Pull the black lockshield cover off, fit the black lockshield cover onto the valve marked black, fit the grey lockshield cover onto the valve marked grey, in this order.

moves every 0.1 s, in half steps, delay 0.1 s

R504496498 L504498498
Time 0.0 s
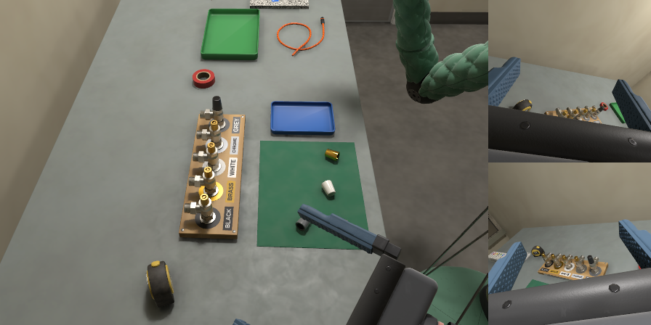C551 R537593463412508454455514588110e635704489 L502588290420507559553465577110e594695224

Le505490479
Le515472442
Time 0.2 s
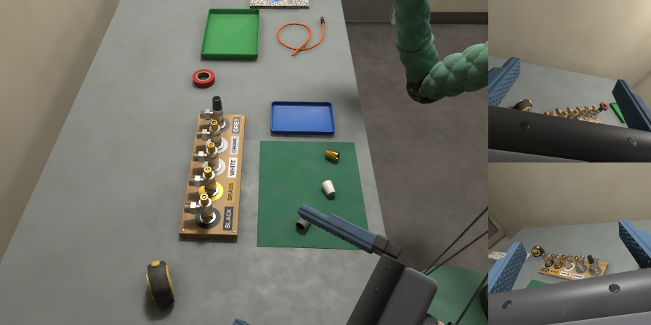C551 R537593463412508454455514588110e635704489 L502589290420507559553465577110e594695224

L503496496e524456415
Le524450413
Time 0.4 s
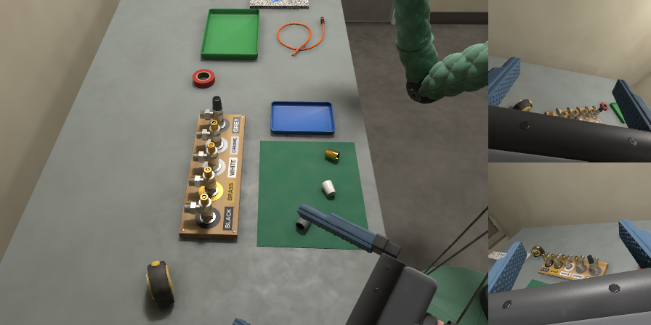C551 R537593463412508454455514588110e635704489 L502588290420507559553465577110e595693218

Le524446413
R502498499 Le523444418
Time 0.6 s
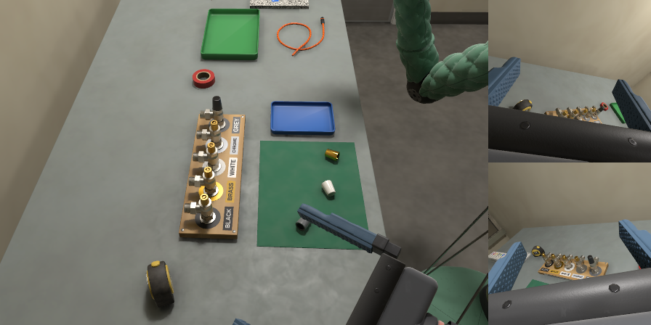C551 R537593463412508454455514588110e635704489 L502588290420507559553465577110e598688209

Le523440423
Le525438426
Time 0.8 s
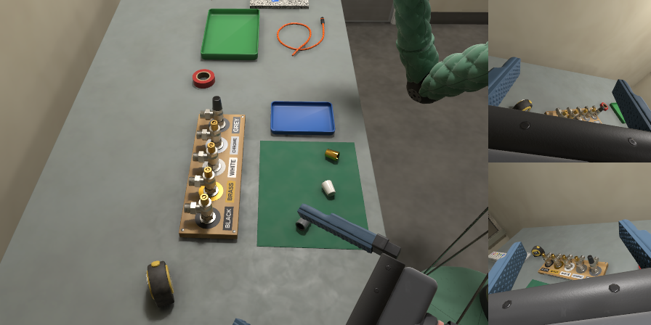C551 R537593463412508454455514588110e635704489 L502588290419507559553465577110e601682200

Le524436429
Le522434434
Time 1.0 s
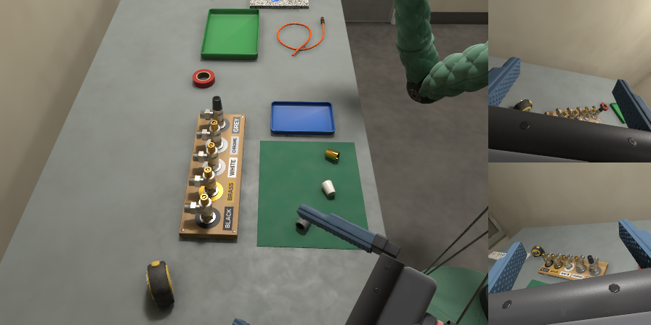C551 R537593463412508454455514588110e635704489 L502588290419507559553465577110e603675193

Le520432440
Le519432445
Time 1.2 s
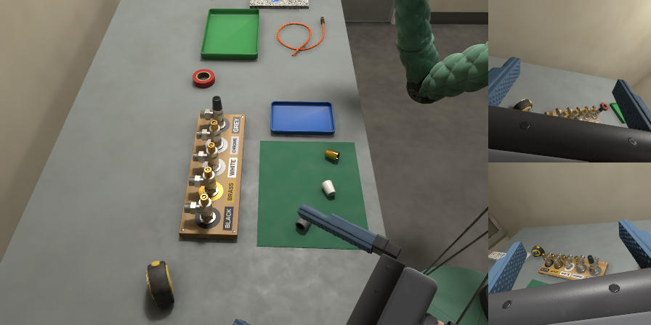C551 R537593463412508454455514588110e635704489 L502588290419507559553465577110e606669186

Le520432447
Le518432452
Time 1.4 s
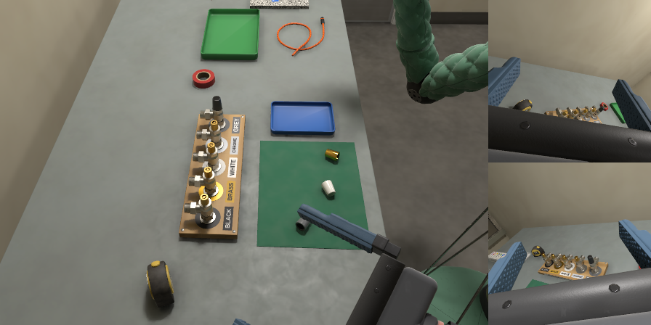C551 R537593463412508454455514588110e635704489 L502588290419507559553465577110e608661180

Le516432458
Le515434463
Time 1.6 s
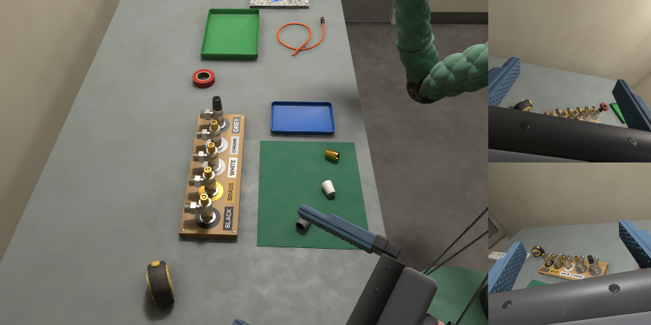C551 R537593463412508454455514588110e635704489 L502588290419507559553465577110e610654175

Le514434466
Le513436468
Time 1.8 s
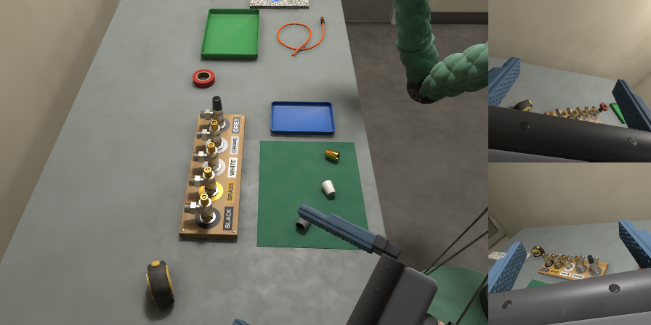C551 R537593463412508454455514588110e635704489 L502588290419507559553465577110e612648171

Le512438471
Le511440474
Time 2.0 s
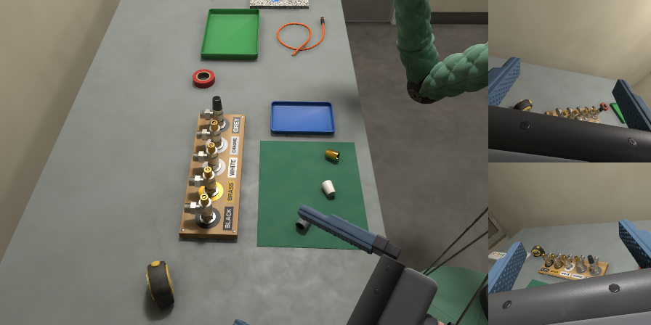C551 R537593463412508454455514588110e635704488 L502588290420507559553465577110e613641167

Le508442480
Le507446483
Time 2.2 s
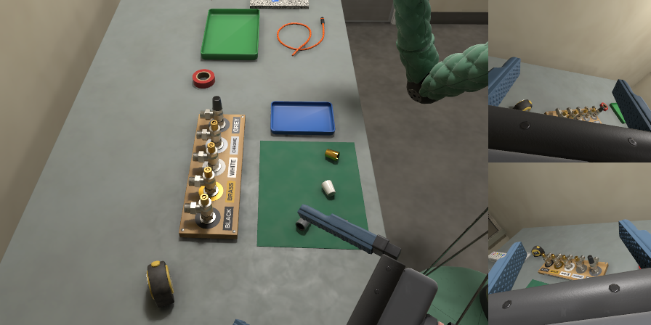C551 R537593463412508454455514588110e635704489 L502588290420507559553465577110e615635164

Le509448482
Le508448485
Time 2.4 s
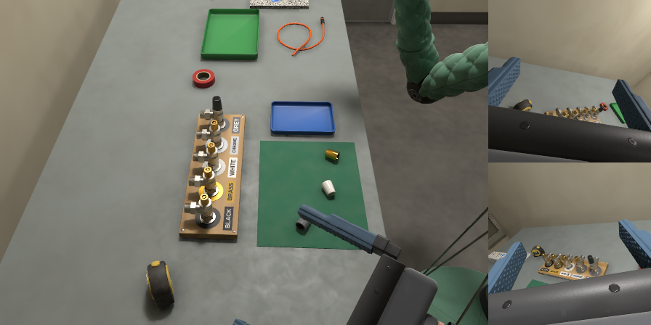C551 R537593463412508454455514588110e635704489 L502588290420507559553465577110e616629162

Le505450488
Le505452488
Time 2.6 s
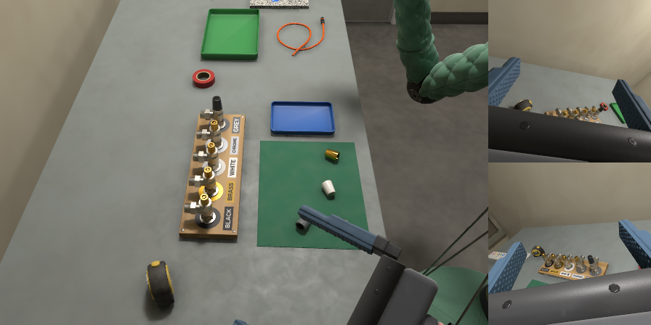C551 R537593462412508454455514588110e635704489 L502588290420507559553465577110e617624161

Le503454492
Le500462496
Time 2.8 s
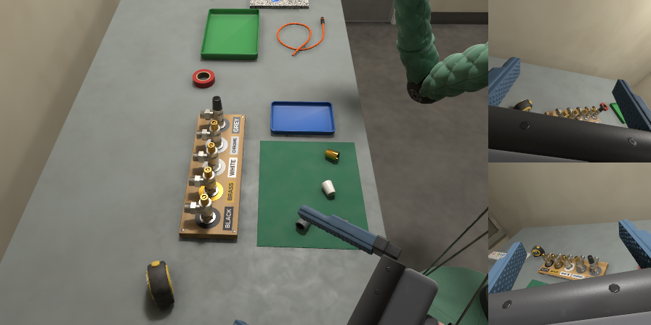C551 R537593462412508454455514588110e635704488 L502588290420507559553465577110e618619159

hold
hold
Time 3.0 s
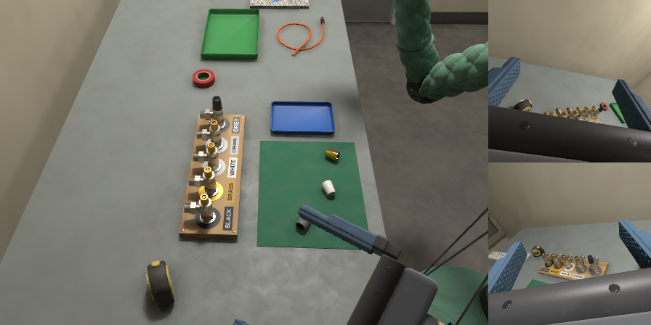C551 R537593463412508454455514588110e635704489 L502588290420507559553465577110e619615159

hold
L500500525497500499494
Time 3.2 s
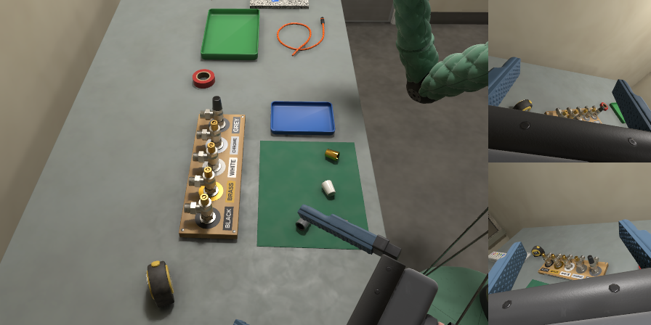C551 R537593463412508454455514588110e635704489 L502588290420507559553465577110e619614158

L496504554495502498488e441508526
L495512586492502497500e413512541
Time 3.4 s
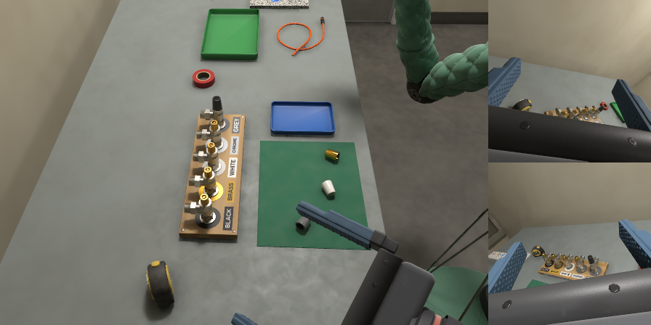C551 R537593462412508454455514588110e635704489 L502589293420508559553466577099e617614159

L493520603488502499494e396516556
L494528614487504498500e391522564
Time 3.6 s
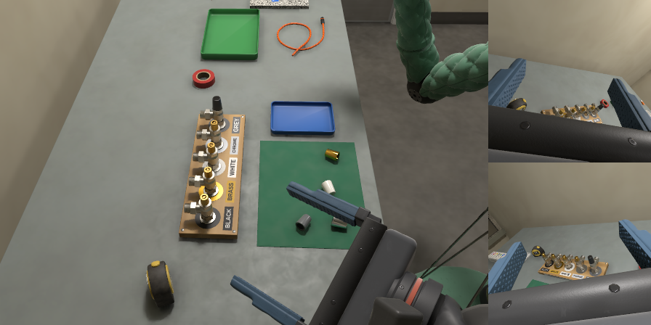C551 R537593462412508454455514588110e635704489 L501591302420511559554468578092e609615163

L494530614487504498494e392520570
L496536608487504498500e400518572
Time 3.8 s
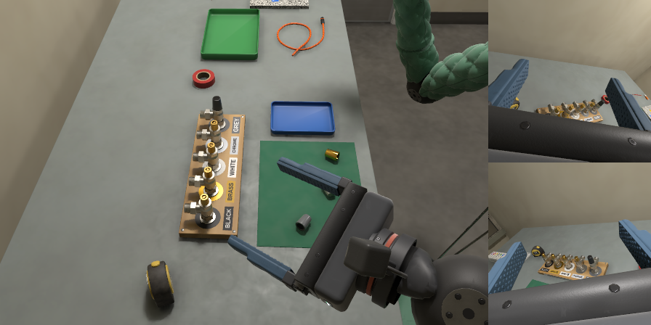C551 R536593463412508454455514588110e635704489 L500594314421514560555471579086e598617169

L498538609486504498494e401518579
L497540607485504497500e407516580
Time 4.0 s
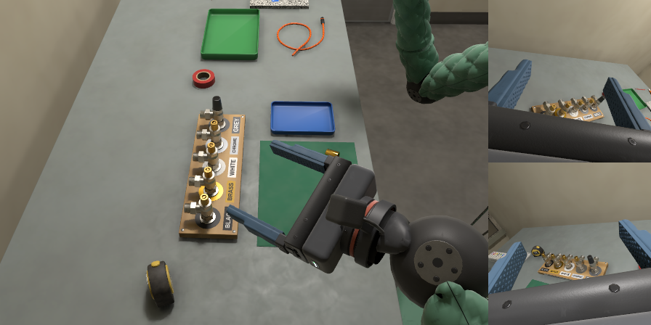C551 R536593463412508454455514588110e635704489 L499598325422518560556474579080e588619176

L497544607487504496494e411516585
L494546605487504496500e418516586
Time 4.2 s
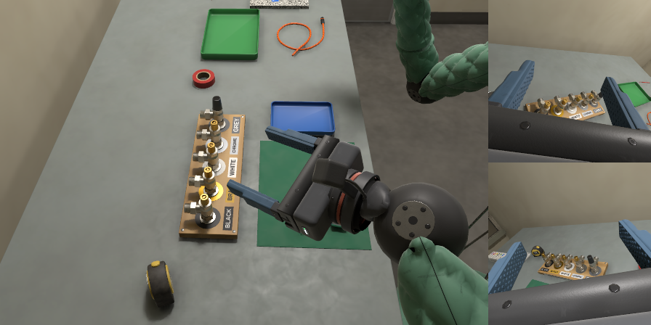C551 R537593463412508454455514588110e635704489 L498602336423522560556478580074e578620184

L496548601487504498494e425514586
L496546601487504498500e429512589
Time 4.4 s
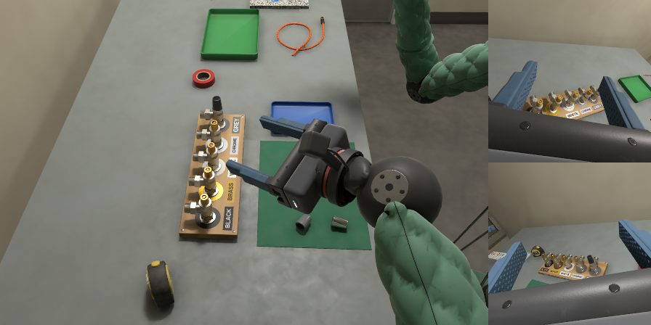C551 R536593463412508454455514588110e635704489 L497608347425526560557481580068e569622193

L497550603487506498494e433508592
L496550604487506496500
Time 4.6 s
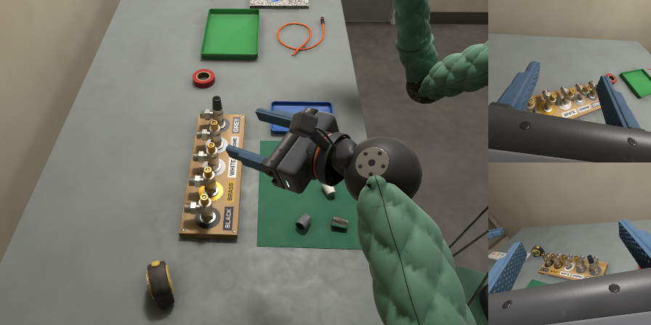C551 R537593463412508454455514588110e635704489 L496613358426529560558484579062e562623202

L496550599487506496495
L496552601487506496500e446512600
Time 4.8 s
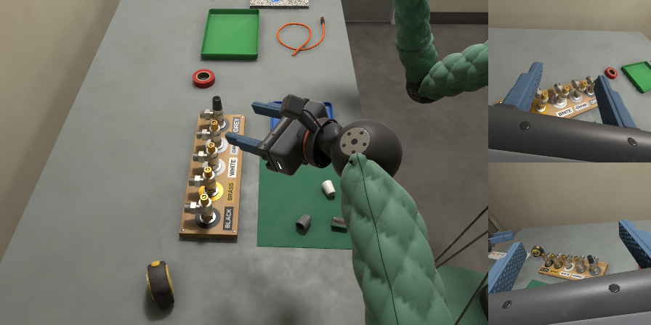C551 R537593463412508454455514588110e635704489 L495618369428533561560487579057e555623211

L495554598487506498494e453506592
L494554596487506498500e457506595
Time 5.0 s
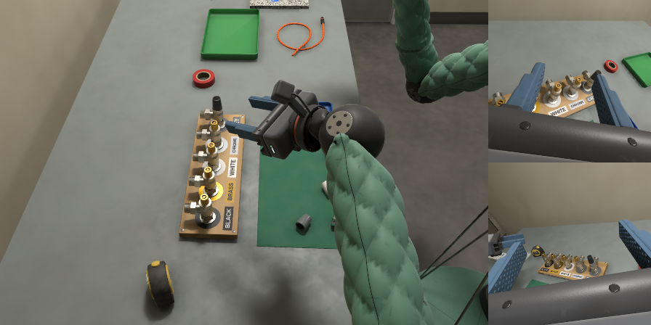C551 R536593463412508454455514588110e635704489 L494624379429537560561490578051e550625221

L494556596487506498500e461506597
L492558597487506498500e465508597
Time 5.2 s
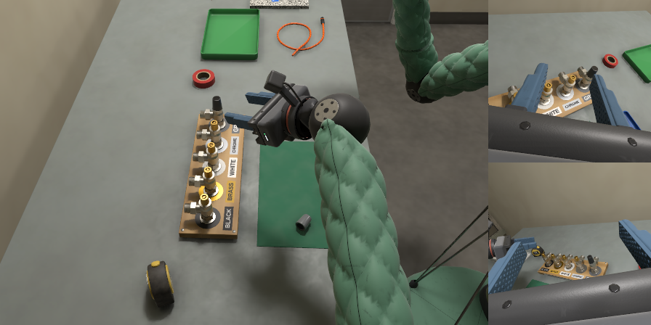C551 R537593463412508454455514588110e635704489 L493630390431541560563493577051e545625230

L490560598487506498500e469510600
L489562591489506497500e476516596
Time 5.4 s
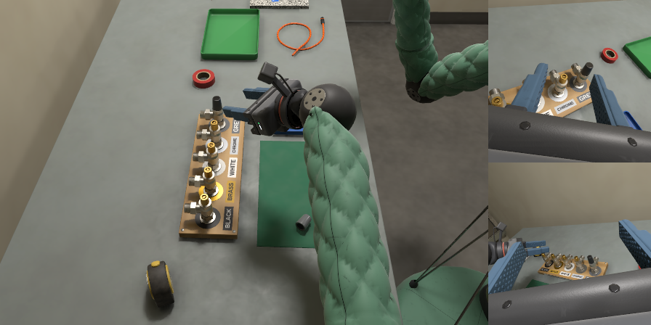C551 R537593463412508454455514588110e635704489 L492637400433544560565496576051e541626240

L488562590489506497500e478512597
L486562582492504497500e485516592
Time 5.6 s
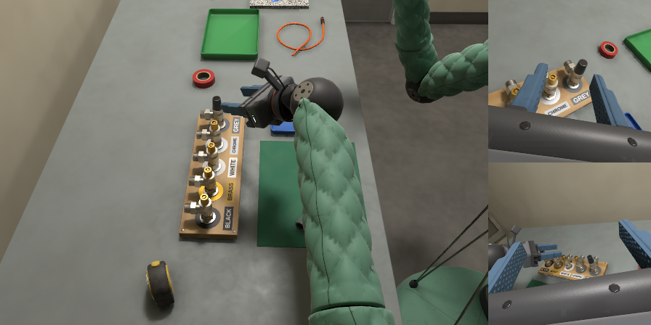C551 R536593463412508454455514588110e635704489 L490644410435547559566498575051e539627250

L484554569493504499500
L485542544
